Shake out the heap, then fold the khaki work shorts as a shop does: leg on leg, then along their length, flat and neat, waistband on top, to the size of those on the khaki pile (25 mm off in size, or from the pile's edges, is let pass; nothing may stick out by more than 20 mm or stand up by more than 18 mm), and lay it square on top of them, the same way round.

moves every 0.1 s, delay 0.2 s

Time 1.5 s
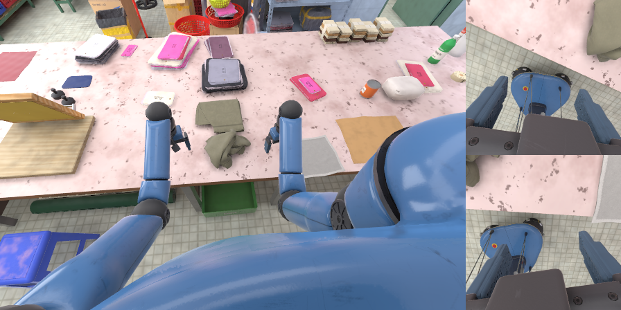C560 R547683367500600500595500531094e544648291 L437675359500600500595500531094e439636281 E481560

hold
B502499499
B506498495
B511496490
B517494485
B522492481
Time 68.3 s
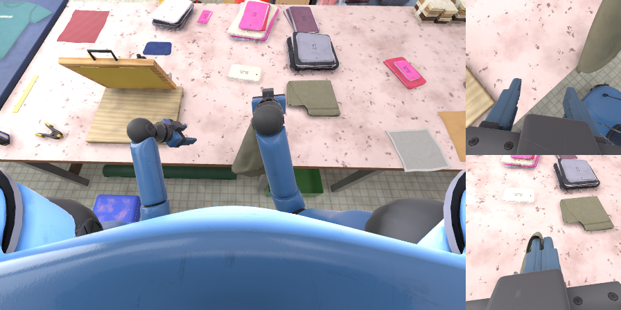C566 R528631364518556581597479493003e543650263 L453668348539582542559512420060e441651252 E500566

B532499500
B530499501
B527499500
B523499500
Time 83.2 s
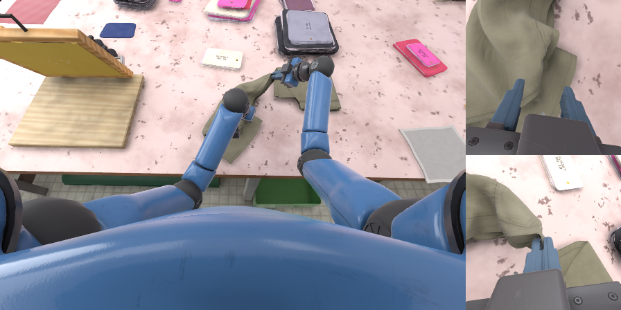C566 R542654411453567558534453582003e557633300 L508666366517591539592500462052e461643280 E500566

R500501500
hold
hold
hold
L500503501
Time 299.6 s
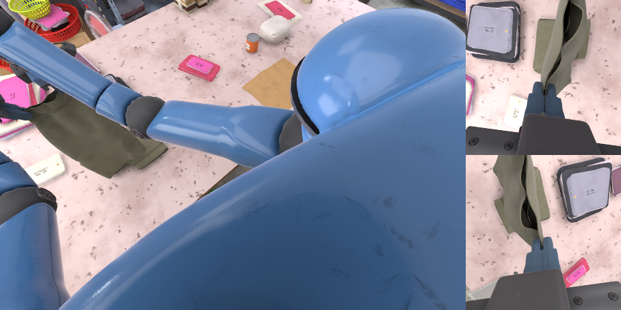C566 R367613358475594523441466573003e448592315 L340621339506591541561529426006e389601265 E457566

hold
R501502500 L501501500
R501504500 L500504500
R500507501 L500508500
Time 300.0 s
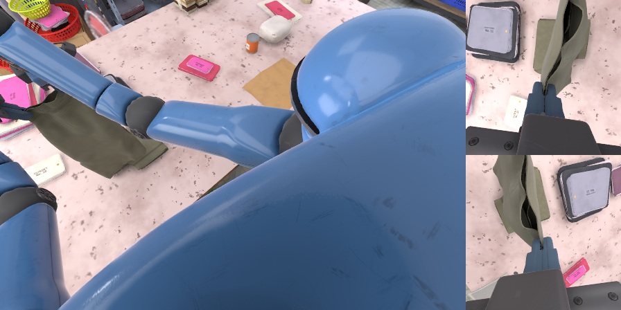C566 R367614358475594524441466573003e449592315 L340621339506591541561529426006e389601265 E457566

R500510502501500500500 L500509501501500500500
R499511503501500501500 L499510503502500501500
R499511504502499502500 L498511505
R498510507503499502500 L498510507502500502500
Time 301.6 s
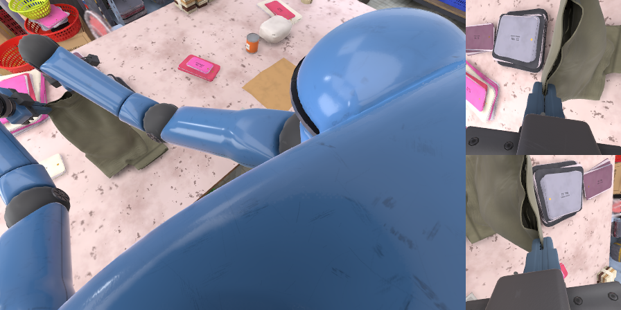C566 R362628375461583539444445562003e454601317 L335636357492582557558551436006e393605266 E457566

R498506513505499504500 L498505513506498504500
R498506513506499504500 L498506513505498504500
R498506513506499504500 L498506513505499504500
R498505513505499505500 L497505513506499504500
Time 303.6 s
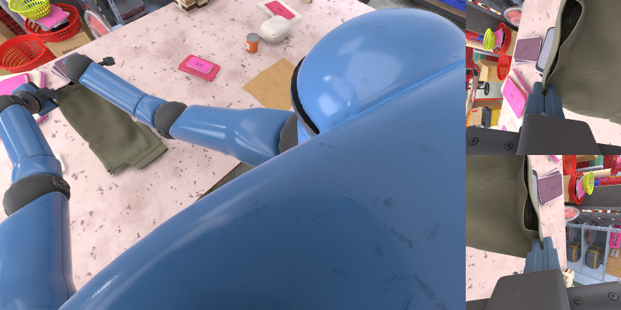C566 R356634396442559557456419539003e458604321 L328641378472558576548577458006e395600271 E457566

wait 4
L501498500
hold
Re500505500 Le501507499
R500498499e500508500 Le501512499
Re499509500 Le501513499
Re499509500 Le500512499
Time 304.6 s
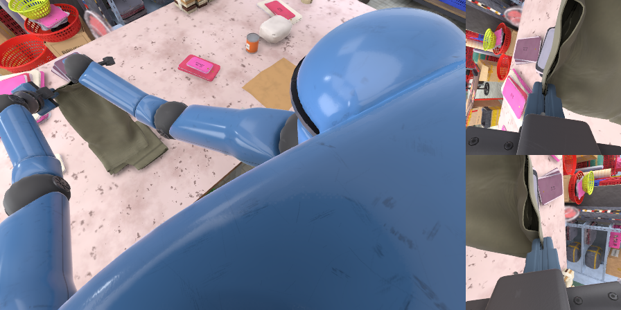C566 R356633396443559557456419539003e458605321 L329639378473559576548577458006e395601271 E457566

R501498500e499511501 L500498500501500501500e500514499
Re499512501 Le500516500
Re499513501 L501498499501500500500e500516500
Re498514501 Le499517500
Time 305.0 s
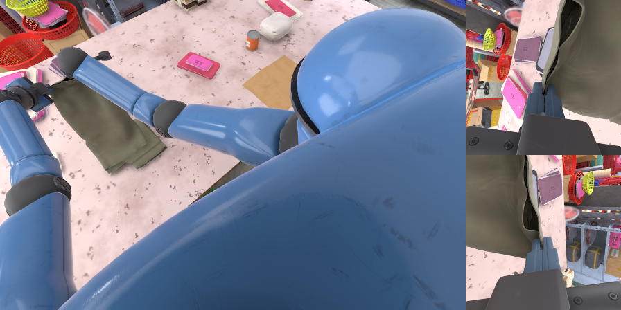C566 R356627396443559557456419539003e458604322 L328634378472558577547578458006e396601271 E457566

R500499499501500500500e498514501 Le499517501
Re497514501 Le499516502
R500498500e497513502 Le499515502
Re497513502 Le498515502
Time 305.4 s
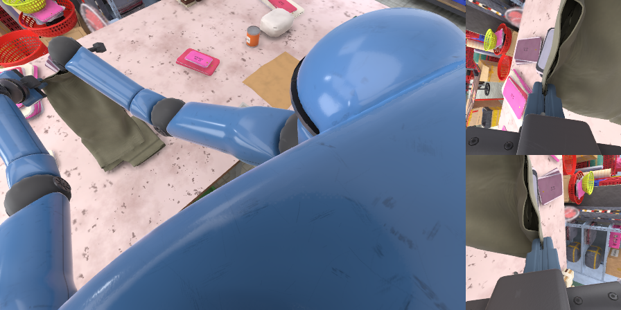C566 R356619395443559557455419538003e457602322 L329626378472558577547578458006e395601271 E457566

Re497513502 Le498515502
Re497513502 Le498514502
Re497512502 Le498514503
Re497512502 Le499513503
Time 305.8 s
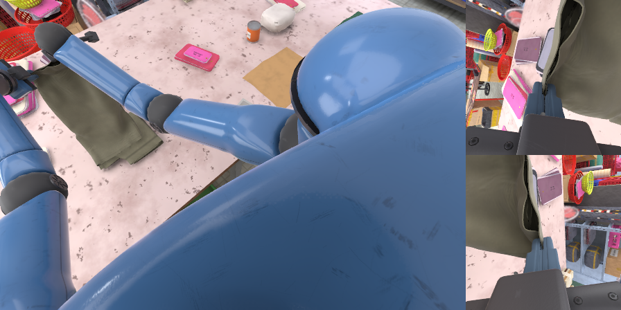C566 R356610396443559557456419538003e455599323 L329617378472558577547578458006e395599272 E457566

Re497511502 Le499512503
Re497510502 Le498511503
R501499499e497510502 Le498511503
Re497510502 Le498511503
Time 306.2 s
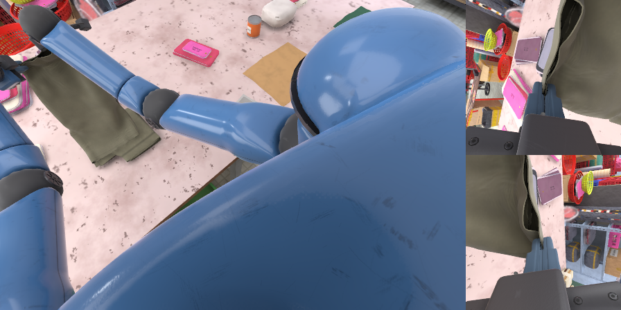C566 R356602396443559557456419538003e454595324 L329609378472558577547578458006e394596273 E457566

Re497509502 Le498510503
Re497509502 Le498510503
Re497508502 Le498510503
R501500500e497508502 L500499500e498509503
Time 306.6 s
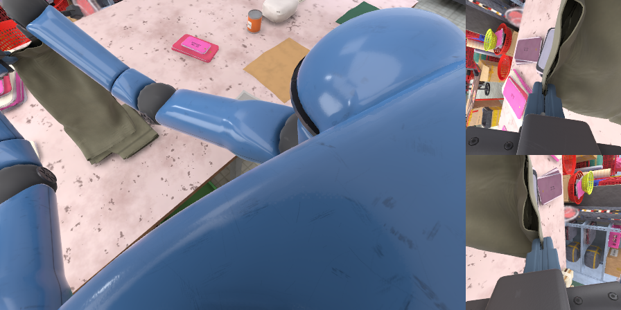C566 R356594396443559557456419538003e453591325 L329601378472558577547578458006e393592274 E457566

Re497508502 Le498509503
Re497507502 Le498508502
Re498505501 L501499499e499506502
R500499499e499503501 Le499505501
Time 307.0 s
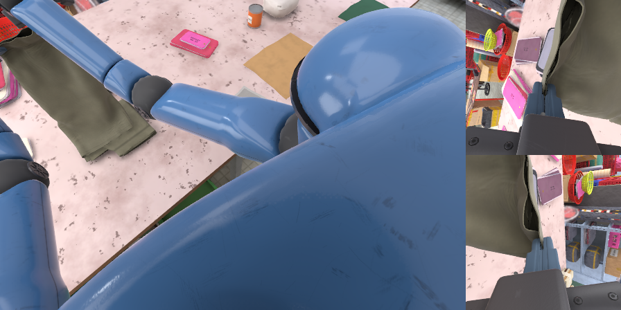C566 R356586396443559557455419538003e451586325 L328593378472558577547578458006e392587275 E457566

Re499503501 Le499504501
hold
Re500502501 Le500502501
hold
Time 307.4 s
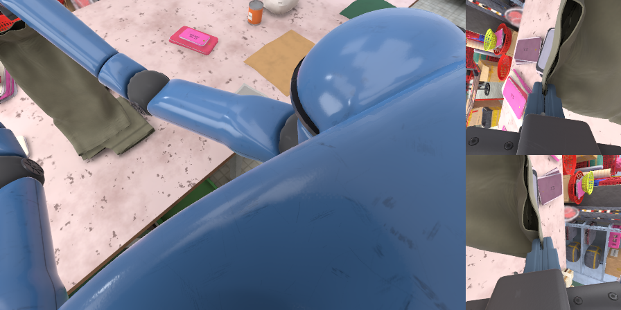C566 R356583396443559557455419538003e451584326 L329589378472558577547578458006e392586276 E457566

hold
hold
hold
hold
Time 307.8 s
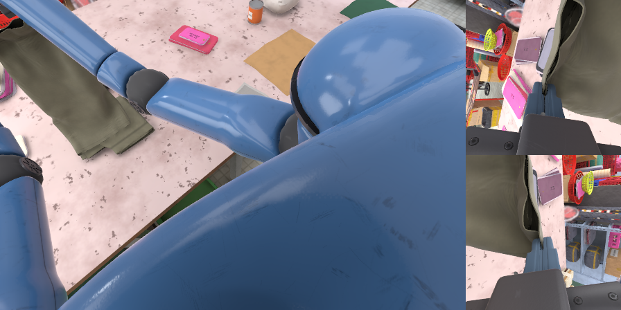C566 R356582396443559557456419538003e451583326 L329589378472558577547578458006e392585276 E457566

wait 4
R501501501 L501501501
R501504502500500501500 L501504503501499501500
R501507504501499502500 L501506505501499502500
R502509506501499502500 L501508506501499502500
R502512508501499502500 L501511507501499502500
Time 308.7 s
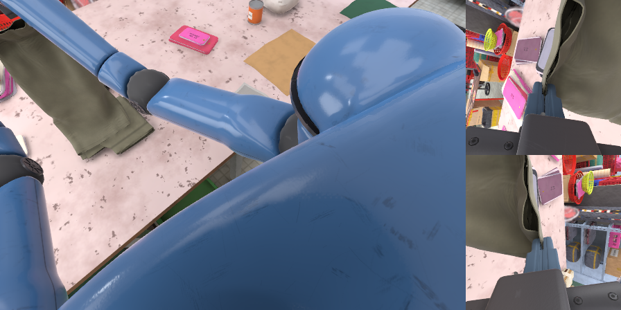C566 R356583396442558557456419538003e452585326 L329590379471557577547578459006e392586276 E457566

R501513508501499503500 L501512507501499503500
R501514507501499503500 L501512507501499503500
R502514507501499503500 L502512506501499503500
R502514507500499503500 L503512506501499503500
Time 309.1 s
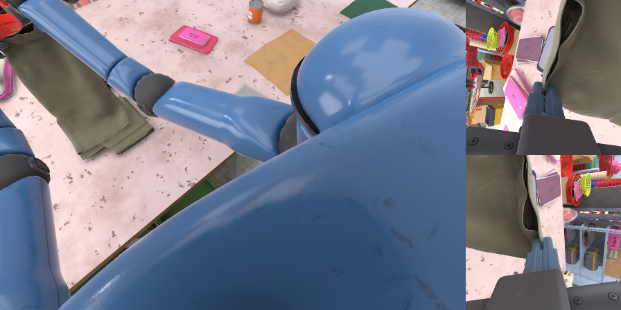C566 R356589400439555557458417537003e454589327 L329595382468556577545580460006e394587277 E457566

R502514507500498503500 L503511506501498504500
R502514507500498503500 L503510505501498504500
R503514507500498504500 L503511504500498503500
R503515506501498504500 L503511504500498503500
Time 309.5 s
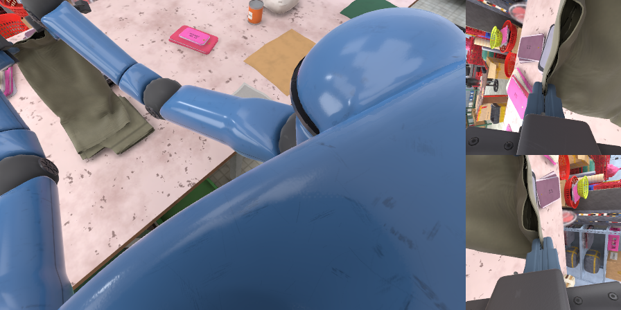C566 R357595403436553556461415536003e456593328 L330600385465554577542582462006e396589278 E457566

R502514505501498503500 L503511505501499504500
R502514505500499503500 L503511504501499504500
R503514506499499503500 L503511503500498503500
R503515505499498503500 L503511503500498503500
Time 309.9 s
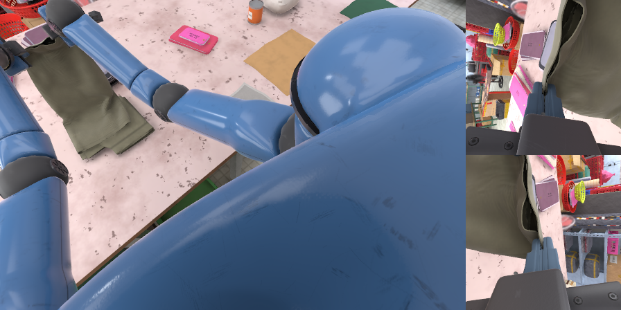C566 R358602406431549554464413534003e460598330 L331606387460552576539584463006e399593278 E457566

R503515505500498503500 L504511504500498504500
R502515504500498503500 L504512503499498503500
R502515504499498503500 L503511503499498503500
R503514504499499503500 L503510502500499503500
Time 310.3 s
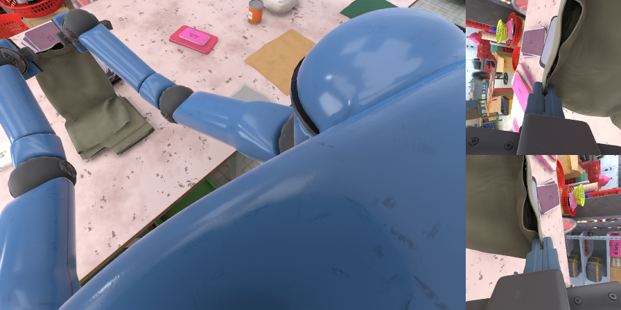C566 R359609409428547551467412534003e463601331 L332612389455550574536586463006e402594279 E457566

R503511503500499503500 L503509501500499503500
R502508501500499502500 L502506501
R501506500 L502504501500499501500
L501502500
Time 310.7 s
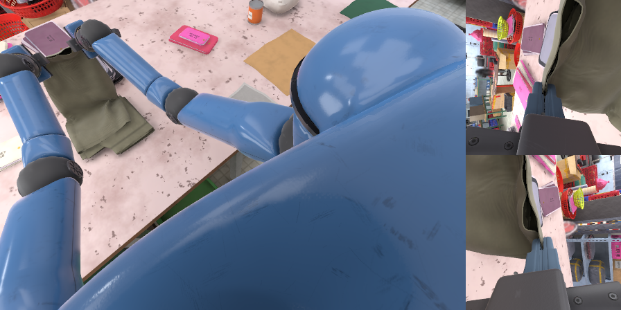C566 R360615410425544549470411535003e465604331 L334617390452550572534587463006e403596279 E457566

R500500500
L500499499
hold
hold
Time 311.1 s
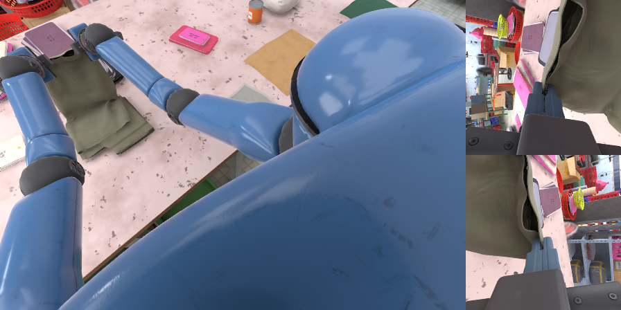C566 R360617410425544549471411535003e465604331 L334618390451550572534587463006e404596280 E457566

hold
hold
R501498499
hold
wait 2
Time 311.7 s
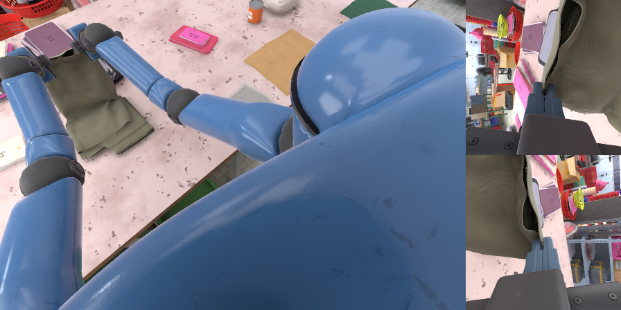C566 R360616410425544549470411535003e465604331 L334618390451550572534587463006e404596280 E457566

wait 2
R500497501 L500497500
R500495501 L500495500
R500492502501499500500 L500493501501500500500
R500490503502499500500 L501492502502500500500
R501490504502499500500 L502492504502499500500
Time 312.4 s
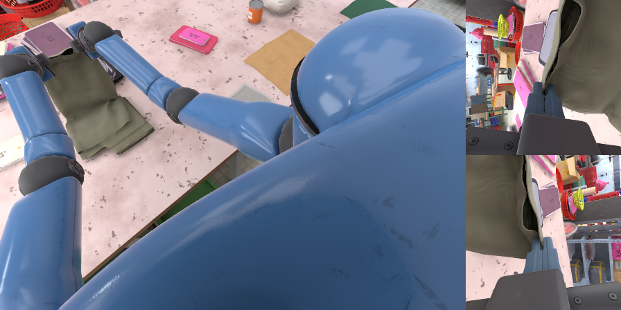C566 R360615411425544549470411534003e465603332 L334616391451549572534587463006e403595280 E457566

R502491505502499500500 L503493505502499500500
R503493506502499500500 L503494505502499500500
R504497506502500500500 L504497505503499500500
R504499505502500500500 L505500505
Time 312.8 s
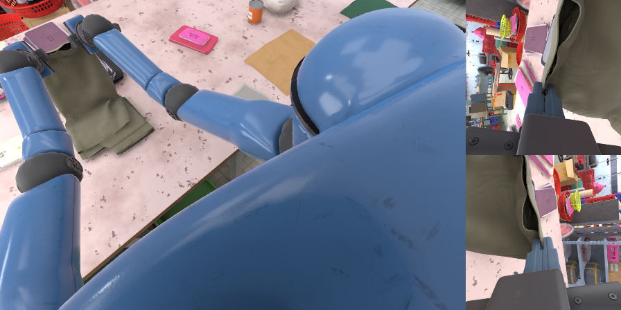C566 R360611413424543549469410532003e464601333 L334614392451548573535587466006e404593281 E457566

R504500505502499500500 L505502505502500500500
R504500504 L504501505
R503501503501500500500 L503501503501499500500
hold
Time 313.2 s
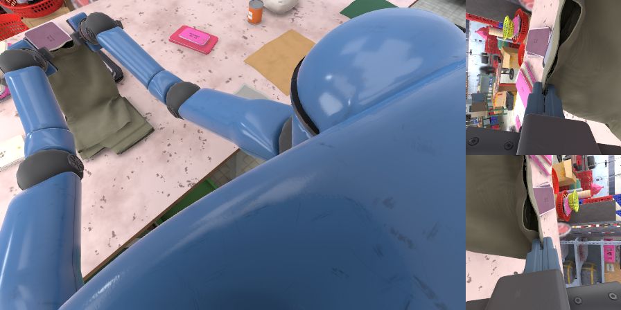C566 R362611416424542549469410529003e466601335 L336614395451546574535588469006e405592282 E457566

R501499500
L500499499
hold
hold
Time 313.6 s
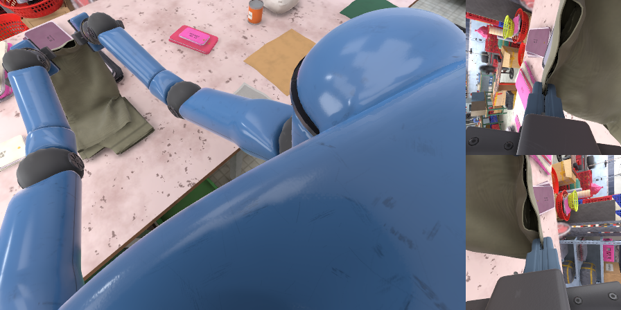C566 R362612416424542550469409529003e466601335 L337615395450546573536588469006e405592282 E457566

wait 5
R502500497500500499500 L503500497500500499500
R505502494498500498500 L505502494498500498500
R507503491496500497500 L507503491496500497500
R509504488495500496500 L509504488495500496500
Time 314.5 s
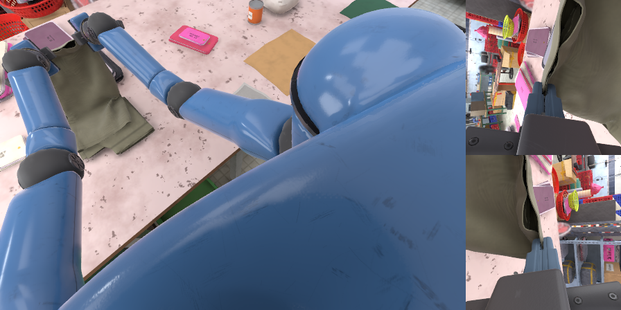C566 R363612415425543549468410530003e466602334 L337615394451547573537587468006e406594282 E457566

R511505485494500495500 L512506484494500495500
R512507484493500494500 L513507483493501494500
R512507483493500494500 L513507483493501494500
R513508482493500494500 L513508482493500494500
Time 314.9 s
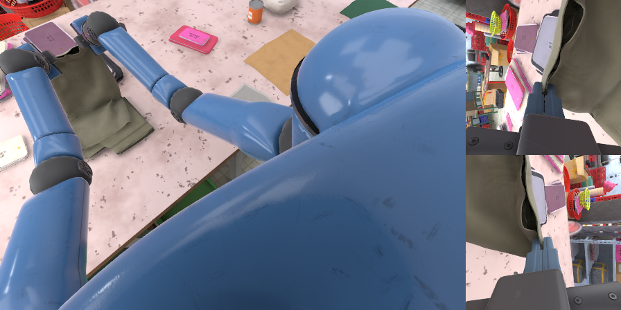C566 R367614410428552545462415537003e467606332 L341618389454557569543582461006e407600279 E457566

R514508482493500494500 L514509481493500494500
R514508482494499495500 L515508482494500495500
R514509482495499496500 L515508482495499496500
R514509482495500496500 L515508481495499496500
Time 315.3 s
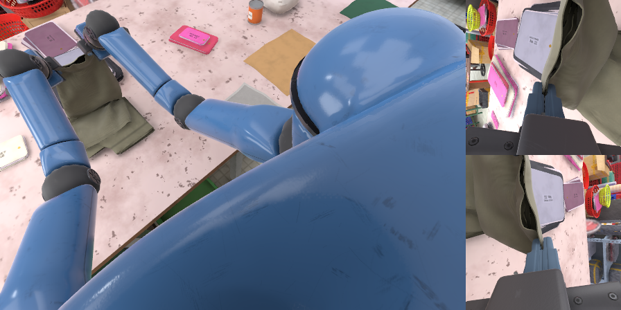C566 R372618402433563539455423546003e469611330 L347621381460567562549573453006e409606277 E457566

R514509482495500496500 L515508481495500496500
R514509482495500496500 L515509482495500496500
R514510483495500496500 L514510483495500496500
R513511484496499497500 L513510484496500497500
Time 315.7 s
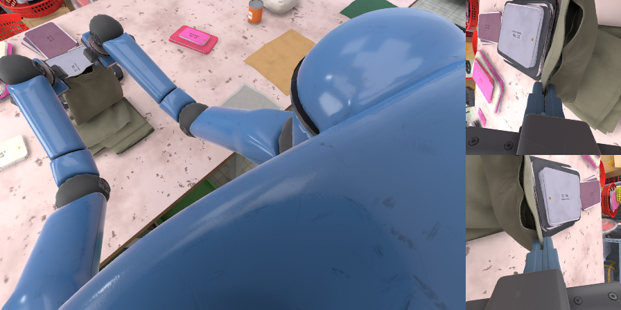C566 R379622394436569534450430551003e472616327 L354625372464574557553567448006e411612273 E457566

R512511485 L513511484498500499500
R512512485500500501500 L513512484500500501500
R512514485501500502500 L512512485501500502500
R512514486502500502500 L512513486501500502500
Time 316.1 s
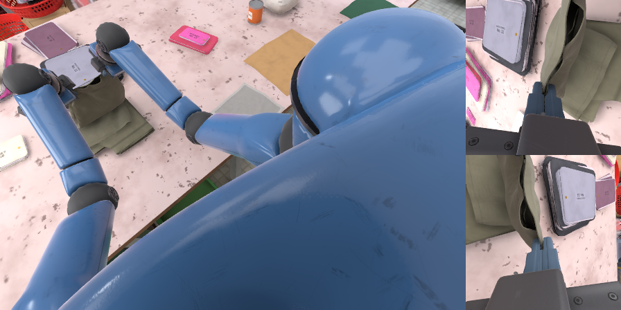C566 R384628387438573531448433553003e476623323 L359630365465577554555563445006e415620268 E457566

R511515487 L511514487501500502500
R510516487501499502500 L510515487
R509516488501499502500 L509515488501499501500
R509517489501500502500 L509516489501499502500
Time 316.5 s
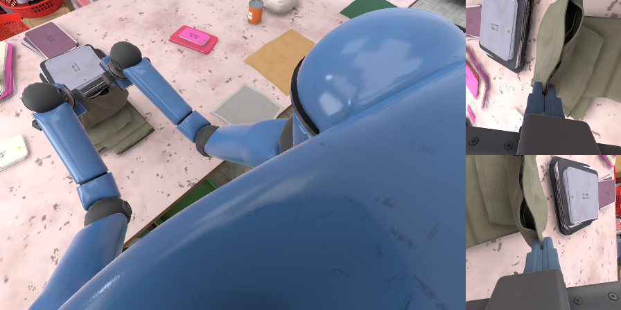C566 R388633382437570532450431552003e481629318 L364636360463575555553566446006e418627263 E457566

R508517489502500503500 L509516489502500503500
R507517489503500504500 L508516490503500503500
R507517490504500504500 L507517490504500504500
R507518491504500504500 L507518490504500504500
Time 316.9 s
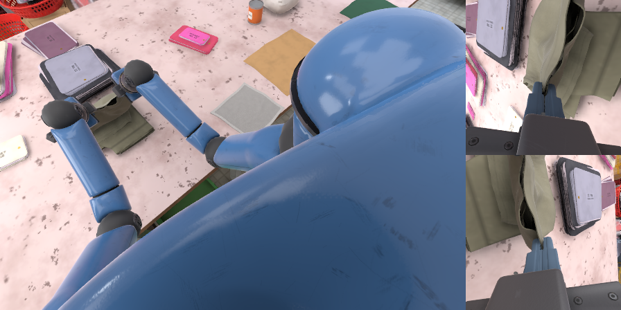C566 R393642376433566534453427550003e489638310 L368644354460572557551569449006e424635254 E457566

R507519492504499504500 L507519491504500504500
R506519493504499504500 L506519492504500504500
R505518494503500503500 L505517494503499503500
R504516494503500503500 L505515495503499503500
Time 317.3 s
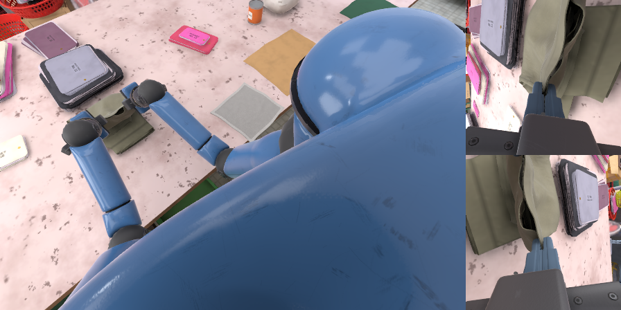C566 R396650372429560537457422545003e497643304 L371652350456566561547575453006e430641245 E457566

R503512496 L503512496502500503500
R502508497501500502500 L502508497
R501503499501500501500 L501504498501500501500
hold
